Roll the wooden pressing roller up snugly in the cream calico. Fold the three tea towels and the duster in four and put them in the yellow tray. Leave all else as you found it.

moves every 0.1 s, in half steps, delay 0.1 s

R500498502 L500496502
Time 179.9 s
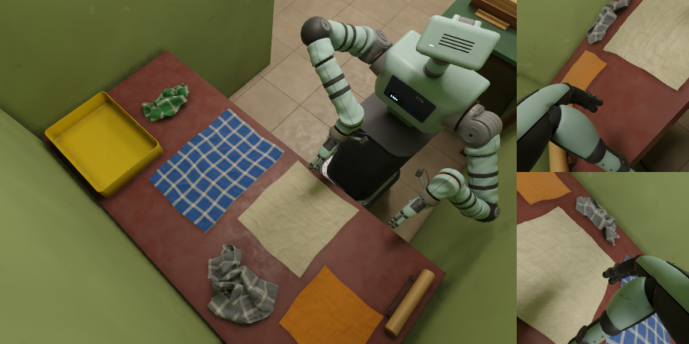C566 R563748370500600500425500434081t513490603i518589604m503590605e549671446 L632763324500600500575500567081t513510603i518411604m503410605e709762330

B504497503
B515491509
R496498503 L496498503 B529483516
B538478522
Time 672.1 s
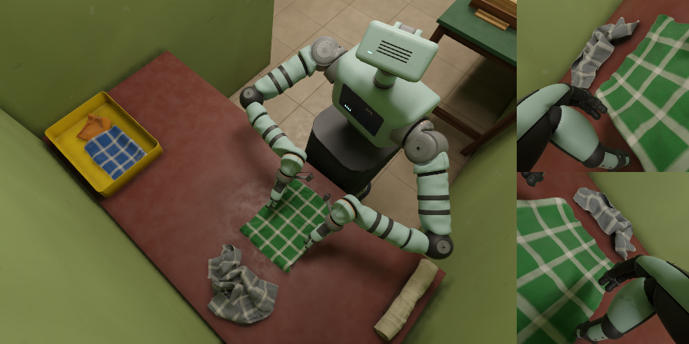C566 R522776341500600500439500421056t512505605i518574606m504574605e499729426 L555776307499600500573501569056t513495604i518427605m504426605e642734293

R498538488498508500500 L501538516500486498500
R503528493 L502530510500494500500
R504514499500502502500 L503514506
hold
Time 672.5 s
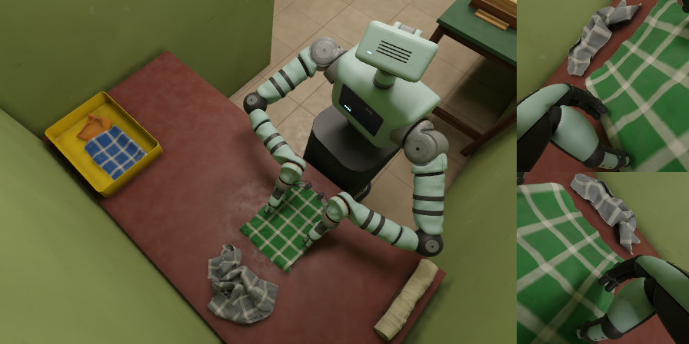C566 R522784339500600500434500424056t512505605i518574606m504574605e502734423 L555784309500600500566500575056t513495604i518427605m504426605e640741296

L500498502
hold
R500498502
R500502502 L498500502
R500506502 L498506502
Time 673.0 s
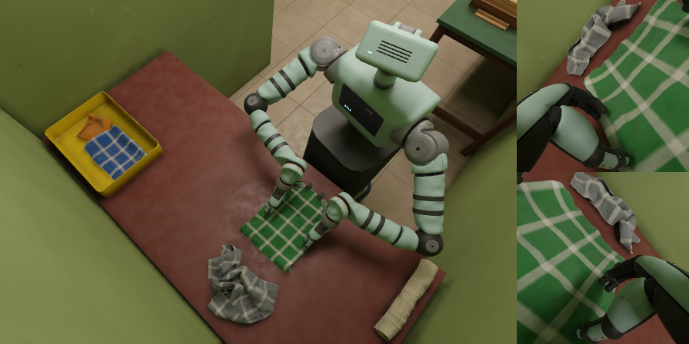C566 R522785339499600500434500425056t512505605i518574606m504574605e503735423 L555785309500600500566500575056t513495604i518427605m504426605e640742297

R499514504500500498500 L498514502
R499518504 L496520501
R498516502 L496516503
R500510502 L498510502
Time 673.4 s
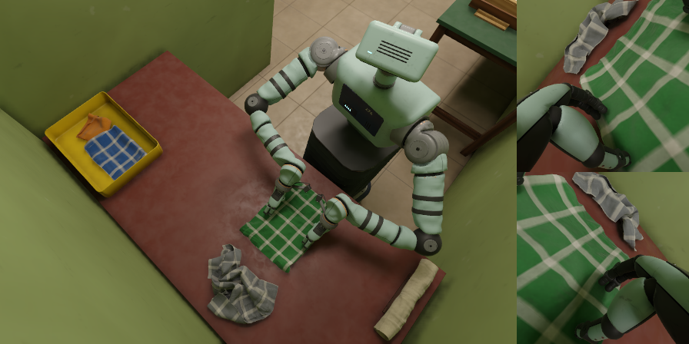C566 R521788339500600500434500425056t512505605i518574606m504574605e503736424 L555788309500600500566500575056t513495604i518427605m504426605e640744298

R500504502
L500498502
hold
hold
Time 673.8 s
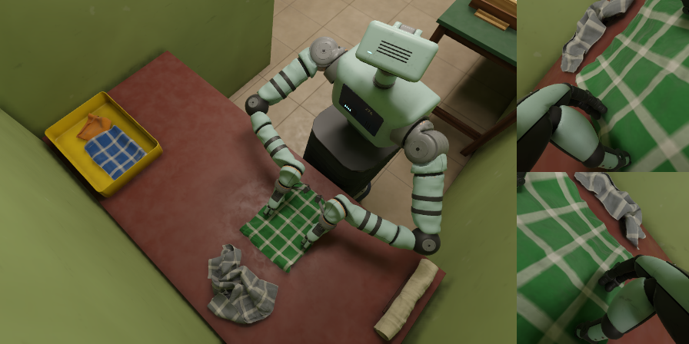C566 R521790339500600500434500425056t512505605i518574606m504574605e504737424 L554790309500600500566500575056t513495604i518427605m504426605e639745298

R501498504 L500498502
R501500504 L500500502
R500502502
R500504502 L500498502
R500504502 L500500502
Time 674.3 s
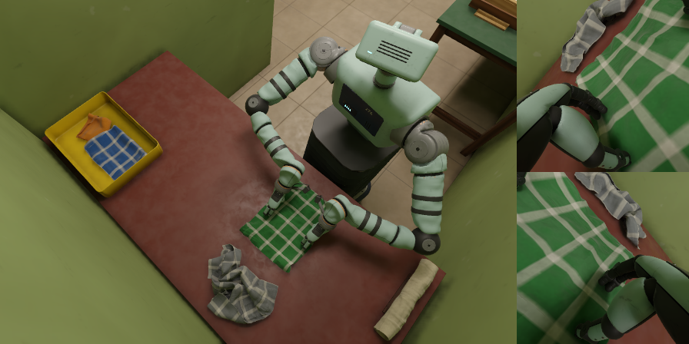C566 R521791339500600500434500425056t512505605i518574606m504573605e504738424 L554790309500600500566500575056t513495604i518427605m504426605e640745298

R500504502
L500500502
L500502502
Rm500500501
Rt501500500
hold
Lm499501501
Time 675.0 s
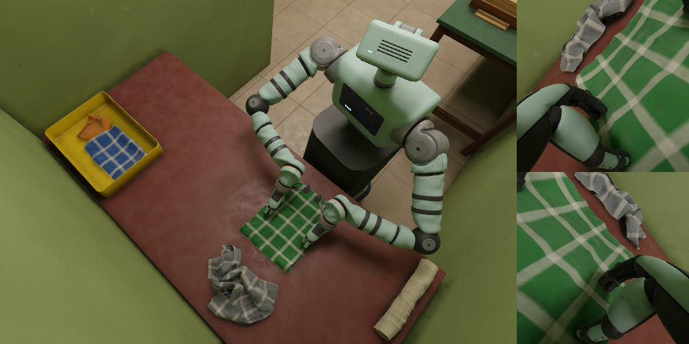C566 R521791339500600500434500425056t512505605i518574606m504573605e504738424 L554791309500600500566500575056t513495604i518427605m503426605e640745298

Rt501501500
Rt500505500i500496500m500495501 Lt500494500i500506500m500505500
Rm500495500 Lm500505500
R500502502t500505500i500496500 Li500506500m500505500
Rt500505500i500496500m500495500 L500504502500500498500t500495500i500505500m500505500
Ri500495500m500495500 L500502502t500495500i500505500m500505500
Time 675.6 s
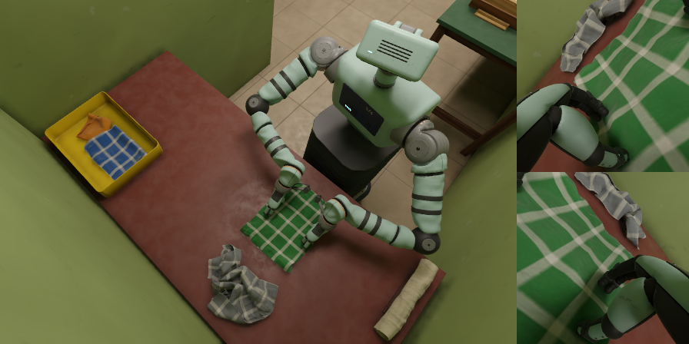C566 R521791339500600500434500425050t512508604i518570605m504570605e504738424 L554791309500600500566500575048t513492604i518432605m503430605e639745298

Rt500505500m500495500 Li500505500
R500504502t500505500i500495500m500495500 Lt500495500i500505500m500505500
Ri500495500m500495500 Lt500495500i500504500m500504500
Rt500504500i500495500 Li500504500m500504500
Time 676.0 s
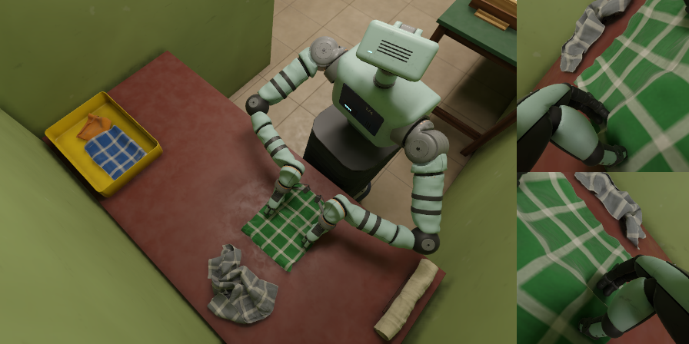C566 R521791339500600500434500425041t512511604i518566605m504564605e504738424 L554791309500600500566500575039t512488604i518437605m503436605e639745298

Rt500505500i500495500m500496500 Lt500495500i500504500m500504500
Ri500494500m500496500 L500504500i500504500m500504500
R501502504t501505500m500496500 Lt500495500i500504500m500504500
Rt501505500i500494500m500496500 Li500504500m500504500
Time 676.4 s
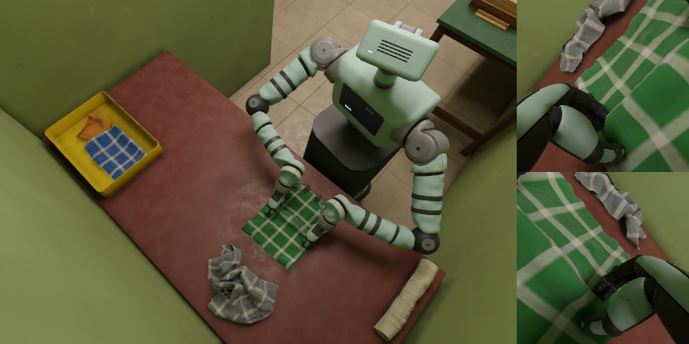C566 R521791339500600500434500425032t512515605i518560606m504559605e504738424 L554791309500600500566500575031t512485604i518442605m503441605e639745298

R500504502t500505500i500494500m500496501 L502502502t501495500i500504500m500504500
Rt500505500i500494500m500496501 Lt501495500i500504500m500504500
Rt500505500i500494500m500495500 Lt500495500i500504500m500504500
Rt500506500i500494500m500495500 Lt500494500i500504500m500504500
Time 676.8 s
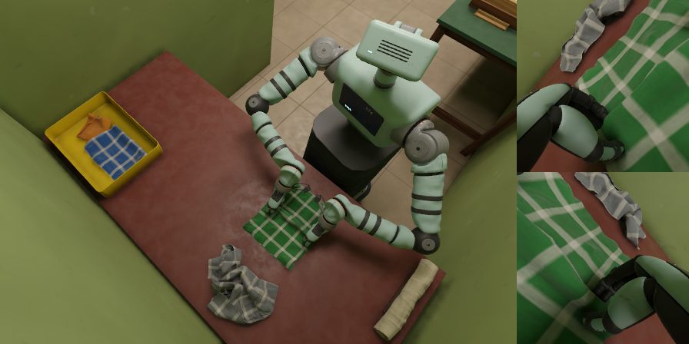C566 R521791339500600500434500425023t512519605i518555606m504555605e504738424 L554791310501600500566500575025t512482605i518446605m503445605e639745298

Rt500506500i500493500m500495500 Lt500494500i500504500m500504500
Rt500506500i500493500m500495500 Lt500494500i500504500m500504500
Rt500507500i500492500m500495500 Lt500493500i500505500m500505500
Rt500507500i500492499m500495500 L500504500t500493499i500505500m500505500
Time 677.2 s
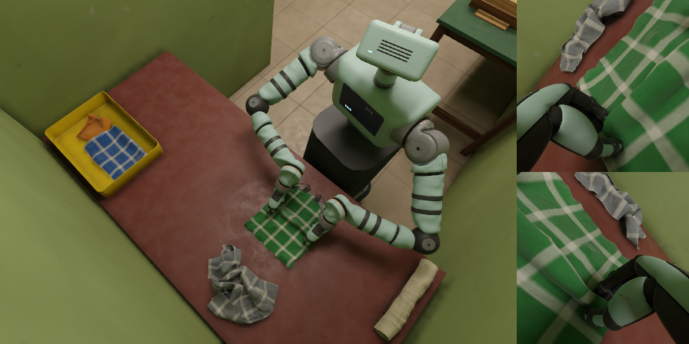C566 R521790339500600500434500425013t512523605i518548606m504549605e504738424 L554790310501600500566500575017t512479605i518449606m503449605e639745298

R500504502t500508499i500491498m500494500 Lt501496499i500506500m500505500
Ri500492498m500494500 Lt501498499i500507499m500505500
Rt500504499m500494500 L500502502i500507499m500505500
Ri500499500m500494500 Li500507499m500505500
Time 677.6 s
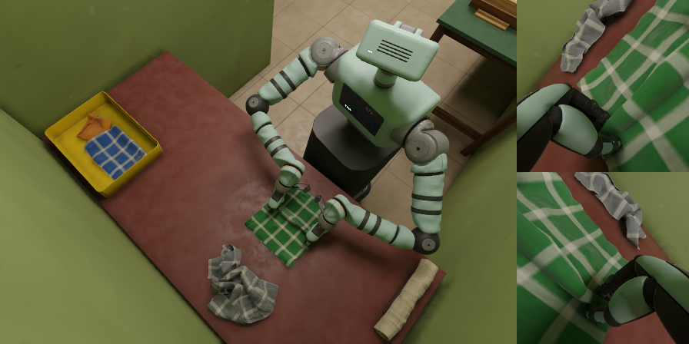C566 R521790339500600500434500425004t512526605i518541605m504543606e504738424 L554790309500600500566500575009t513477605i518455606m503455605e639745298

Rt501512497i499494498m500498499 Li500506499m500505500
Rt503526490i498485493m500494496 Li500505498m500506500
Rt505538481i497478487m501490493 Lt501484496i499509496m500504497
Rt506540478i497476485m501489492 L500504502t503471489i497516492m501508495
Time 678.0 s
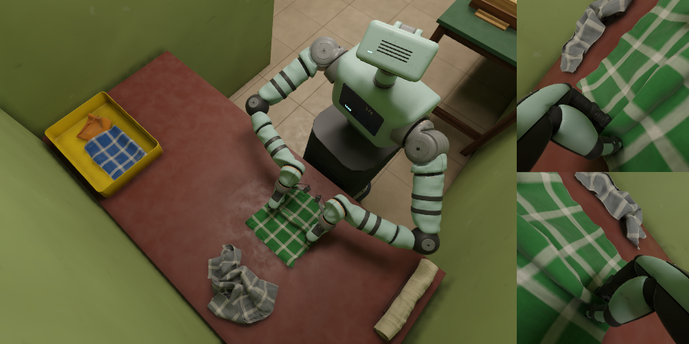C566 R522790339500600500434500425001t512527605i517540605m503541605e504738424 L554790309500600500566500575005t513478605i518460605m503460606e639745298

R498504502i497476485 Lt504462481i497521487m501511492
L502502502m501511493
Lt505463481i496521486m501512493
Li497522486
R498506502
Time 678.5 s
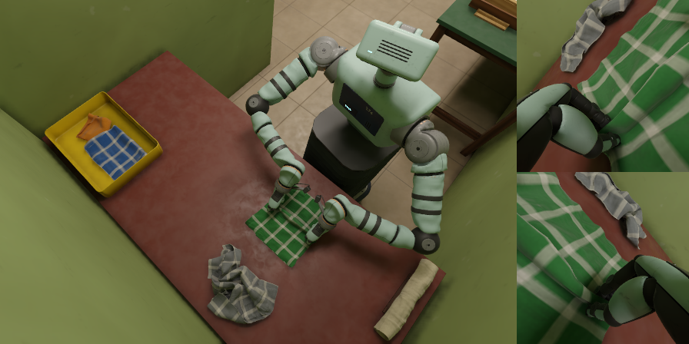C566 R521791339500600500434500425000t513528605i518541605m504542605e504738424 L554791309500600500566500575000t513474604i517462604m504460605e639745298

Lm501513493
R498504502
Lt505463481
Li496523485m501513492
hold
R498506502
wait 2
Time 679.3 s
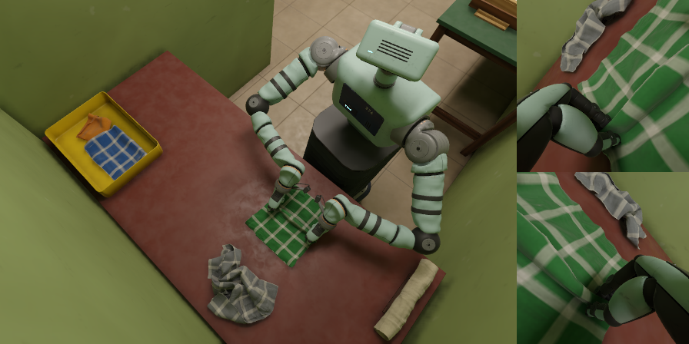C566 R521791339500600500434500425000t513528605i518541605m504542605e504738424 L554790309500600500566500575000t513473604i518461604m504460605e639745298

R498504502 Lm501514492
hold
hold
hold
L500502502
R498506502
hold
hold
R498504502
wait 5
R498500502t504534483i497479488m500489494 L500498502t503467484i496520488m501512493
R498496502t503530486i497481490m500490495 L500494502t503471487i497518490m501510494
R500486502t503527488i497483491m500491495 L500484500t502474490i497516492m501510495
R501476504t503526490i498484492m501492496 L500476502t502475490i497515492m501509495
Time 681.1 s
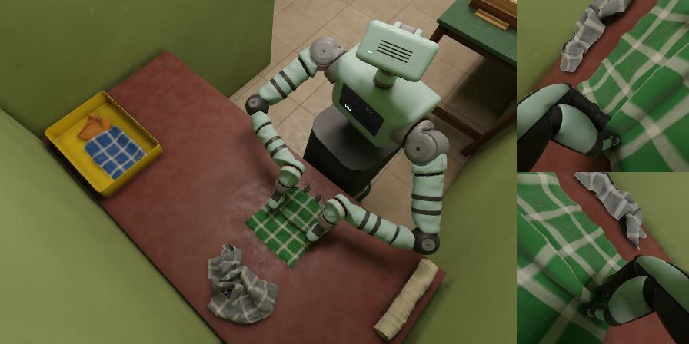C566 R521790339501600500434500425000t512528605i518541605m503542605e504738424 L554790309501600500566500575000t513473604i518461604m503460605e639745298

R501470504t503525491i497485493 L501470504500500502500t502476491i498514493m502509496
R501468504498502500500t503524491m502493497 L500468502t502477492i498513494m501508496
R502470502t502523491i498485493 L502470502i498512494
R500474502t502523491 L502472502t502478492
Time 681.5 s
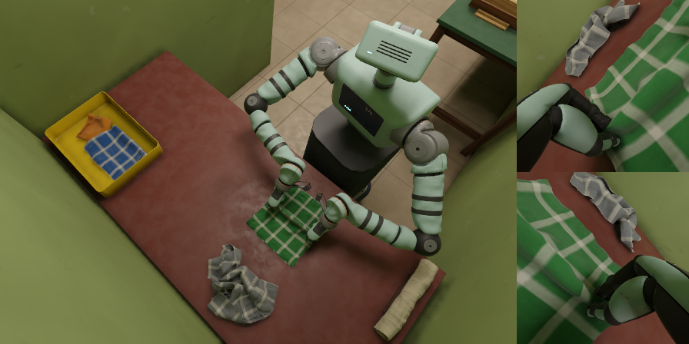C566 R521785339500600499433500425001t513528605i519541605m503542606e503736424 L554785309500600500566500575000t513474605i517462604m503461606e639743297

R500480502t502523492 L500478502
R500486502t502522492i498486494 L500486502t501478493m499507496
R501492504 L500492502t501479493i498511494
hold
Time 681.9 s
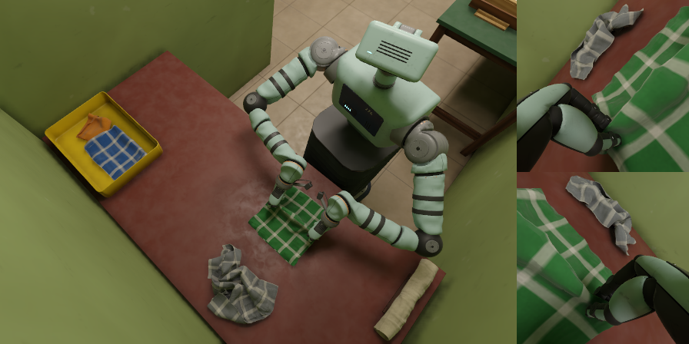C566 R521781339500600499433500425001t512528605i518541605m504542606e502734423 L554780309500600500566500575000t513474605i518461604m506461606e639741296

R500496502
Li497512495
Ri497487494
hold
hold
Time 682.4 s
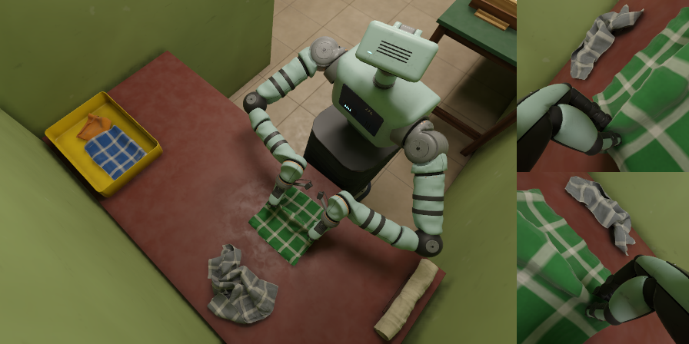C566 R521780339500600499433500426001t513528605i519541605m505542606e502734423 L554780309500600500566500575000t514473605i518461605m506460606e639741296

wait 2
R501490504 L500490502
R501480504 L500480502
R500466502500500502500 L501466504
R500456502 L501456504
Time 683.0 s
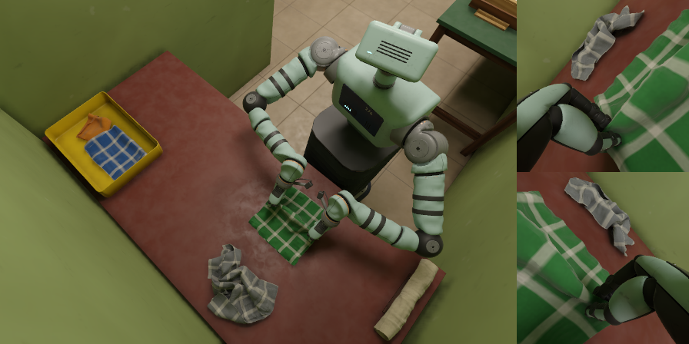C566 R521779339500600499433500426001t513528605i519540605m505542606e502733423 L554779309500600500566500575000t514473605i518461605m506461606e638740295

R503450504498500502500 L500450502498500502500
R503444504 L501444504496502503500
R501442504498500502500 L501442504496502503500
R500442502497498505500 L501442504496500503500
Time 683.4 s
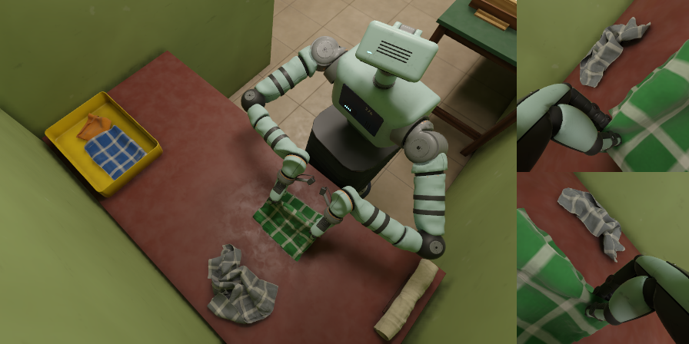C566 R521768339499600499433498426001t513528605i519540605m505542606e500728422 L554768309498600499567502574000t514473605i518461605m506461606e637735293

R498442502495500505500e491464495 L499442504494500503500
R496442503495500505500 L496442503495500505500
R494442503495500507500 L492442501493500507500
R492444503493500507500 L490444502491500508500
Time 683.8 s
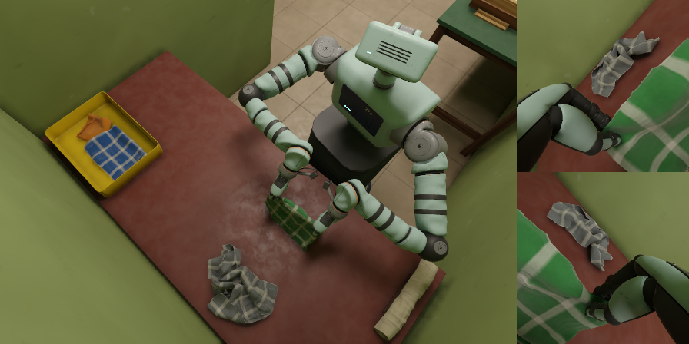C566 R521756339495600495434493425001t513528605i519540605m505542606e498720422 L554756309495600495567507574000t514473605i518461605m506461606e635728291

R492448503491502508500 L492448501493500507500
R492454503491502506500 L492454503493500505500
R494466503495500505500 L494464503493502505500
R496476503497500505500 L494476503
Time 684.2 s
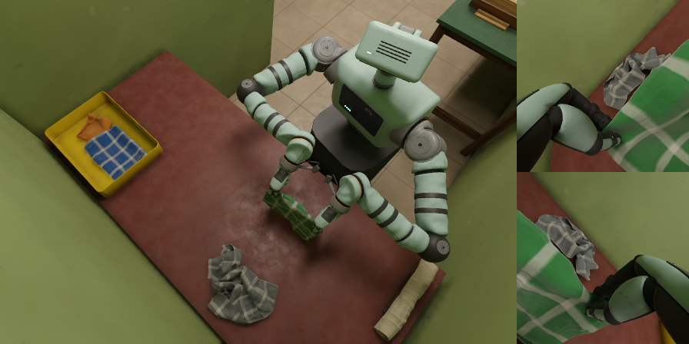C566 R519745339490599489433486427001t513528605i519540605m505542606e497714422 L552745309490599490566514574000t514473605i518461605m506461606e632722290

R498486502 L498486502498500502500
hold
hold
hold
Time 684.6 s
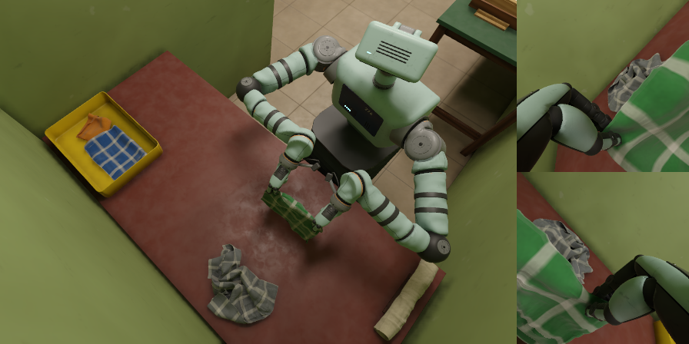C566 R518742339488599488434483427001t513528605i519540605m505542606e496713422 L551742309488599488566517573000t514473605i518461605m506461606e631721289

hold
hold
hold
hold
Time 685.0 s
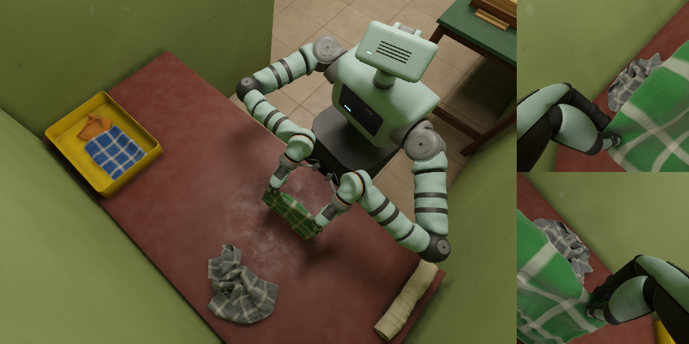C566 R518742339488599488434483427001t513528605i519540605m505542606e496713422 L551742309488599488566517573000t514473605i518461605m506461606e631721289

hold
hold
hold
hold
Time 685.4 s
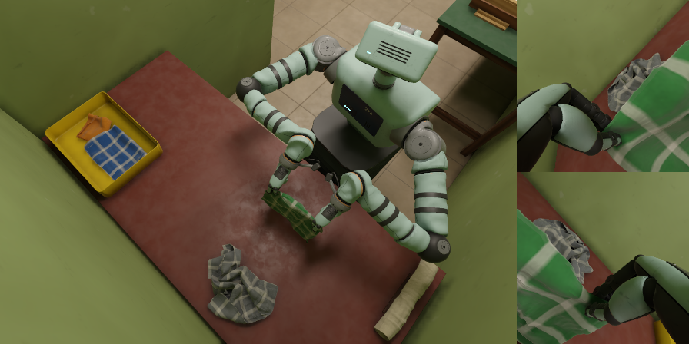C566 R518742339488599488434483427001t513528605i519540605m505542606e496713422 L551742309488599488566517573000t514473605i518461605m506461606e631721289

hold
hold
R501496504498500500500 L498496502
R492492503 L490492502498500500500
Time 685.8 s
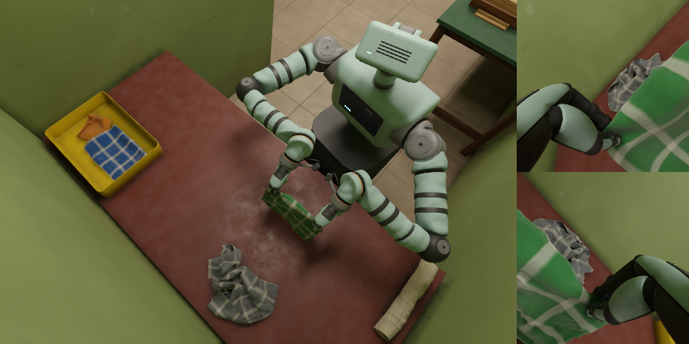C566 R518742339488599488434483427001t513528605i519540605m505542606e496713422 L551742309488599488566517573000t514473605i518461605m506461606e631721289

R480488503496500503500 L480486501496500503500
R468482502493502505500 L468480502495502505500
R456476502491502508500 L456476502493502507500
R447472501491502508500 L445472499491502508500
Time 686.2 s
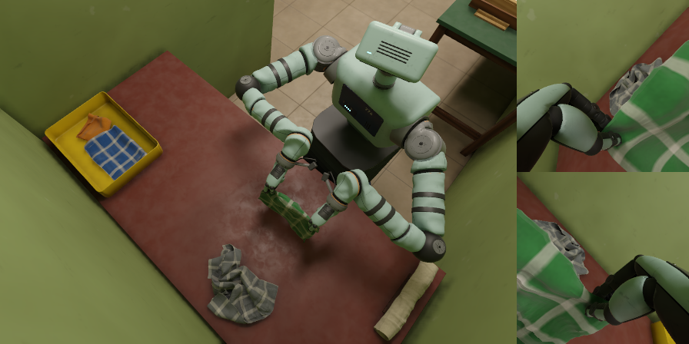C566 R514740338486598485434480428001t513528605i519540605m505542606e495713425 L546740308486598486567520572000t514473605i518461605m506461606e627721290

R440472502491502508500 L439470499489502508500
R438474503489502508500 L435472501490502510500
R438476503489502508500 L435474501490502510500
R436478503492502510500 L435478501492502510500
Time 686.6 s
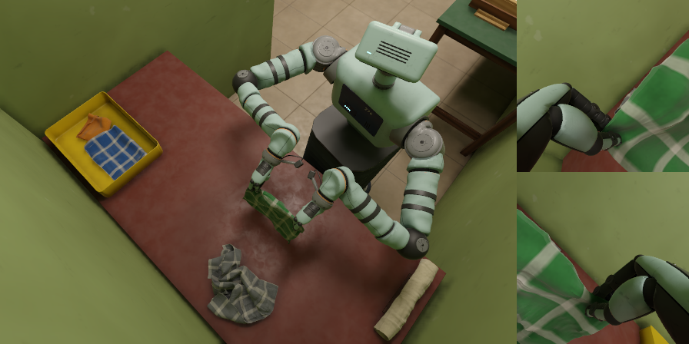C566 R499734338480595478434470431001t513528605i519541605m505542606e492712432 L531734307480596478566530569000t514473605i518461605m506460606e612722293

R436480503492502510500 L433480500492502510500
R436486503491502508500 L433484500492502510500
R436490503491502508500 L433488502492502510500
R434490503491502508500 L431490502493502507500
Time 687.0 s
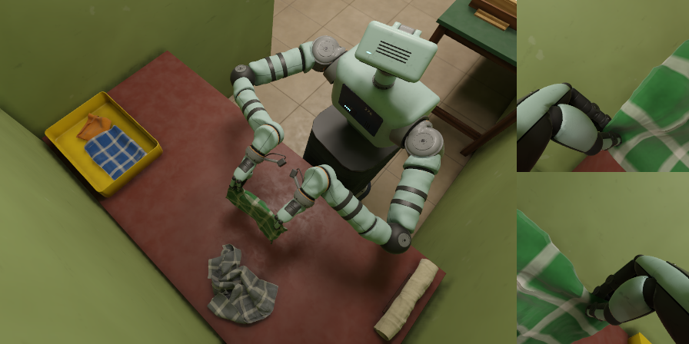C566 R486731338474593473435463434001t513528605i519541605m505542606e491712436 L517731306475593473565537567000t514473605i518461605m506460606e604722296

R433490502493502507500 L431490502493502507500
R434492503493502507500e496496513 L433492502493502509500
R436492503493500507500 L433494502493502509500
R436492503493500505500 L431492502493502507500
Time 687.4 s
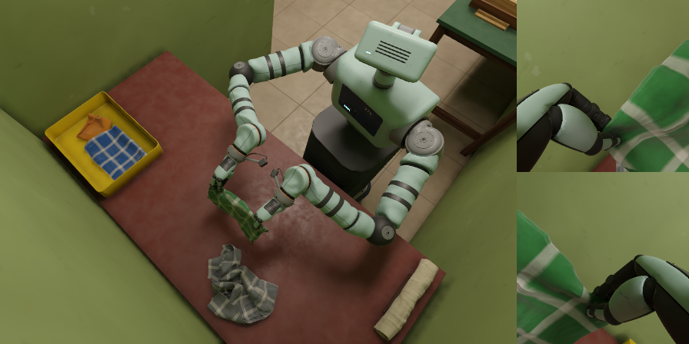C566 R468730337469589468437455437001t513528605i519541605m505542606e490712441 L499729306469590469563544564000t514473605i518461605m506460606e591721303

R434492505493502505500 L432492504493502507500
R434494505495502507500 L434494503493502507500e457478534
R436494503495502507500 L433494502495502507500
R442494504495502505500 L440494502497502507500
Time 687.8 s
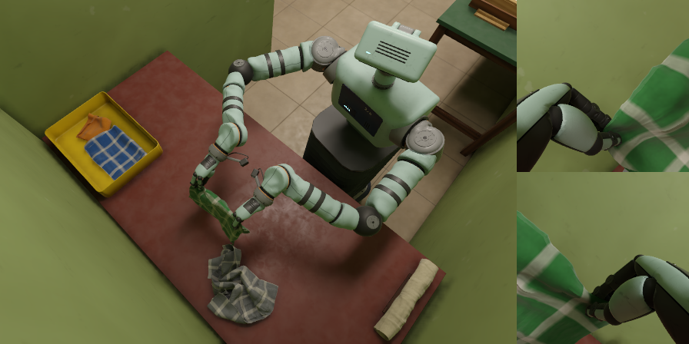C566 R454729338465587465438451439001t513528605i519541605m505542607e490712442 L485729306466587465562549561000t514473605i518461605m506460606e584718308

R448496505495500505500 L448496503497502505500
R462496503 L462496501497502505500
R476496502 L476496500
R490494502 L490496502
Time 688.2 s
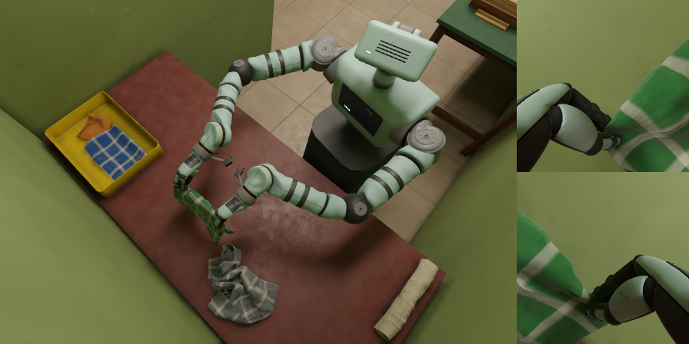C566 R442729338463585463439447441001t513528605i519541605m505542607e490712441 L472729306463585463561552559000t514473605i518461605m506460606e575714317

hold
R504496501
hold
hold
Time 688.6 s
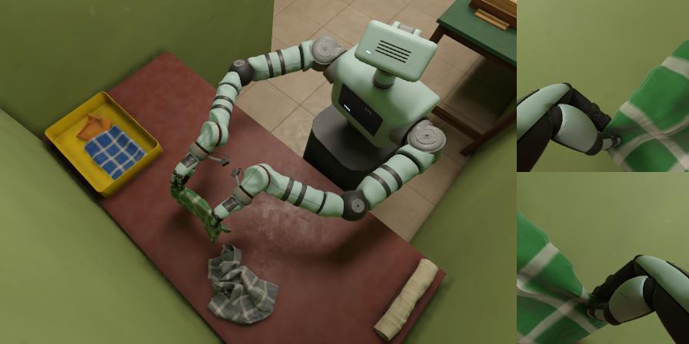C566 R441729338462585463439447441001t513528605i519541605m505542607e490712441 L471728307462585463561553559000t514473605i518461605m506460606e575714318

hold
R506498499 L504496497
L506496497
R506496499
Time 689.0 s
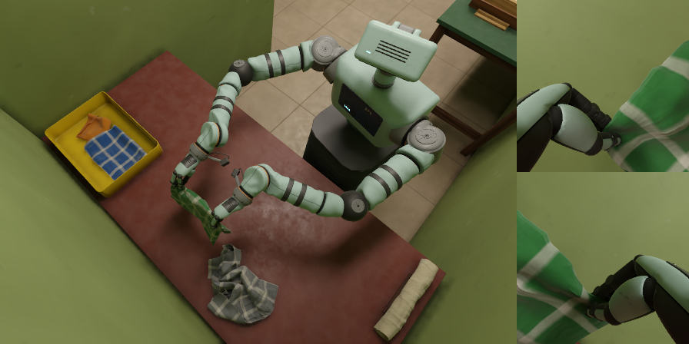C566 R441729338462585463439447441001t513528605i519541605m505542607e490712441 L471728306462585463561553559000t514473605i518461605m506460606e575714318

hold
hold
R502496502
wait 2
B501497500
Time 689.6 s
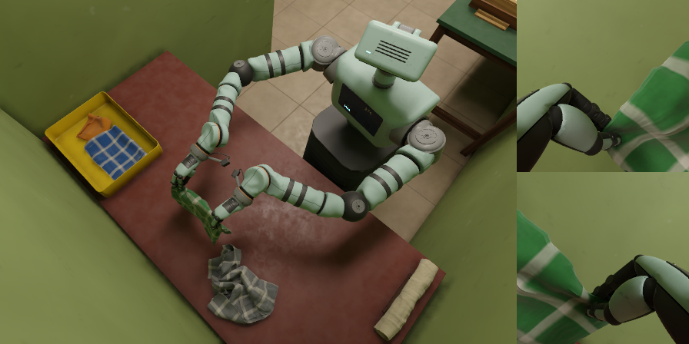C566 R441729338462585463439447441001t513528605i519541605m505542607e490712440 L471728306462585463561553559000t514473605i518461605m506460606e575714317

B502491500
B503483500
B504474500
B506466501
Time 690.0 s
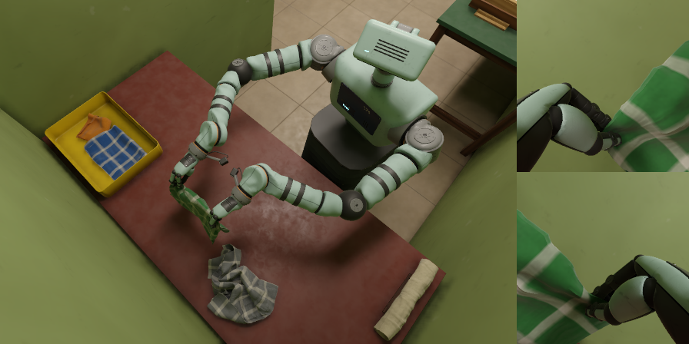C566 R439728340462585463439447441001t513528605i519541605m505542607e487712443 L469728308462585464561553559000t514473605i518461605m506460606e572714320

B508459501
B509453501
B509448501
B510443501
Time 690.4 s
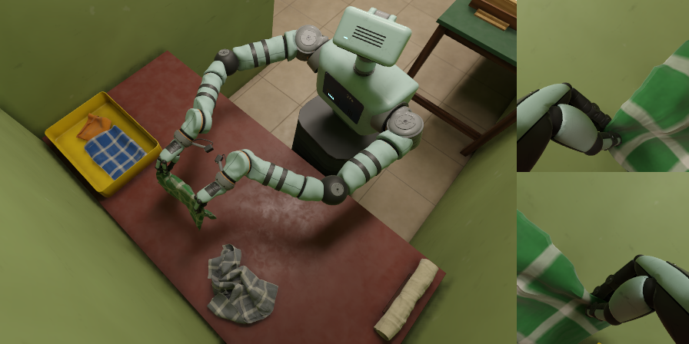C566 R423729354462585463439447441001t513528605i519541605m505542607e469712459 L454728322462585463561553559000t514473605i518461605m506460606e555714336

B511439500
B512435501
B513433501
B513432501
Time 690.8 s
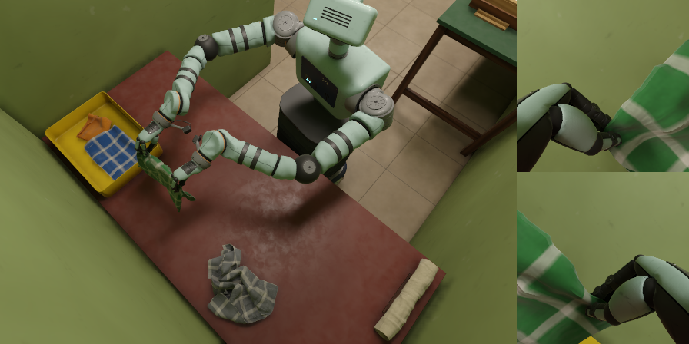C566 R405729370462585463439447441001t513528605i519541605m505542607e453712473 L436728338462585463561553559000t514473605i518461605m506460606e539714350

B512432501
B512434501
B512436501
B511439501
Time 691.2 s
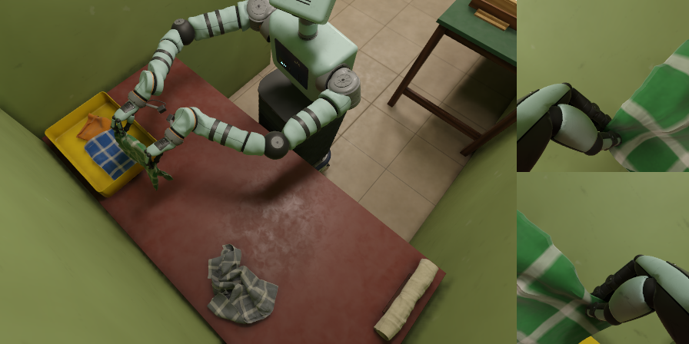C566 R382729391463585462440447440001t513528605i519541605m505542607e431712493 L413728359463585463561553559000t514473605i518461605m506460606e517714371

B510443501
B509448500
B509454500
B508460501
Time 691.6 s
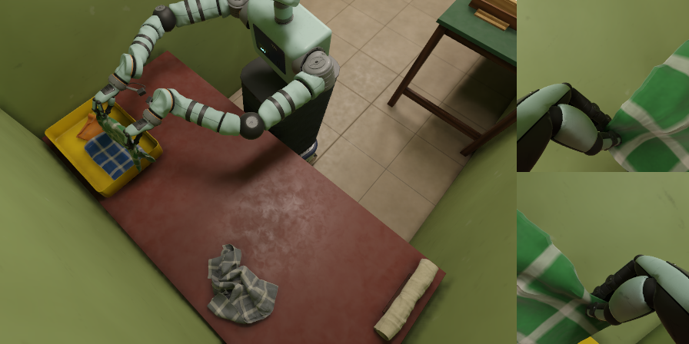C566 R363729408463585462440447440001t513528605i519541605m505542607e411712510 L394728376463585463561553560000t514473605i518461605m506460606e498714388

B506467501
B504475500
B503483500
B502491500
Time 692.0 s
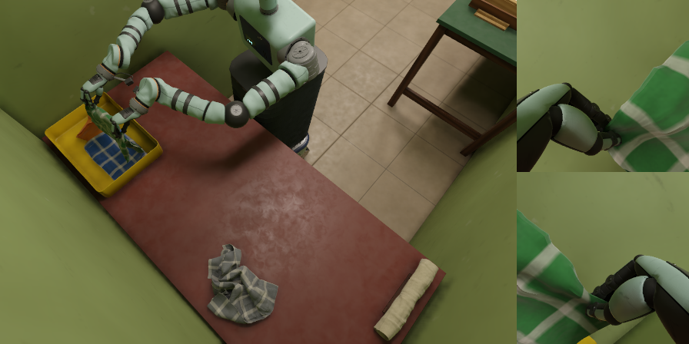C566 R352729418463585462440447440001t513528605i519541605m505542607e400712520 L382729386463585463561553560000t514473605i518461605m506460606e486714398

hold
hold
hold
hold
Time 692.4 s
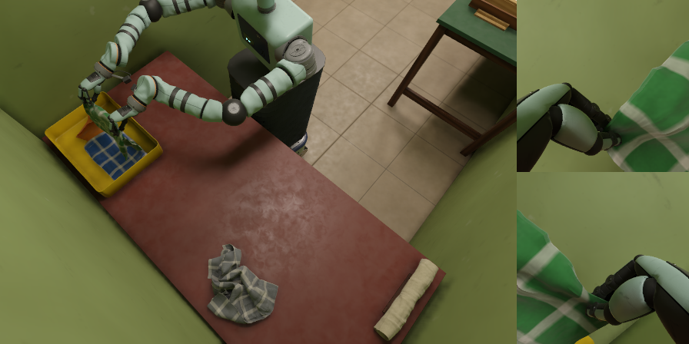C566 R350729419463585462440447440001t513528605i519541605m505542607e398712522 L381728387463585463560553560000t514473605i518461605m506460606e485714400

hold
hold
hold
hold
